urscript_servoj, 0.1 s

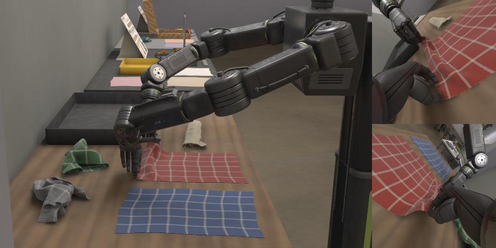R joints 75 37 -96 80 111 -46 -64, 549 -104 69, 11 0 -99, 0 100 0, 0, tips 14 37 102, 18 48 105, 3 47 105, -11 43 102, -23 45 92. L joints 69 21 -92 49 120 -55 -78, 587 82 17, 0 0 -100, 0 100 0, 26, tips 12 -20 104, 18 -58 105, 4 -59 105, -11 -59 102, -24 -60 92. Torso joints 810. Base. Camera 492 1520 570, -3 -96 -27, -100 3 1
servoj([1.3072, 0.6518, -1.6811, 1.3917, 1.9418, -0.8024, -1.1197]) # right
rq_move(255) # right
set_thumb([0.014, 0.037, 0.102]) # right
set_index([0.018, 0.048, 0.105]) # right
set_middle([0.003, 0.047, 0.105]) # right
set_ring([-0.011, 0.043, 0.102]) # right
set_little([-0.023, 0.045, 0.092]) # right
servoj([1.1996, 0.3622, -1.6117, 0.8563, 2.0956, -0.9672, -1.3673]) # left
rq_move(172) # left
set_thumb([0.012, -0.020, 0.104]) # left
set_index([0.018, -0.058, 0.105]) # left
set_middle([0.004, -0.059, 0.105]) # left
set_ring([-0.011, -0.059, 0.102]) # left
set_little([-0.024, -0.060, 0.092]) # left
set_torso([0.810])
set_base([0.000, 0.000, 0.0000])

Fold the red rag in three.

set_thumb([0.015, 0.048, 0.097]) # right
set_index([0.017, 0.039, 0.102]) # right
set_middle([0.004, 0.043, 0.103]) # right
set_ring([-0.011, 0.043, 0.103]) # right
servoj([1.1915, 0.3537, -1.6076, 0.8356, 2.0975, -0.9696, -1.3821]) # left
rq_move(171) # left
set_thumb([0.012, -0.019, 0.104]) # left
set_index([0.018, -0.059, 0.105]) # left
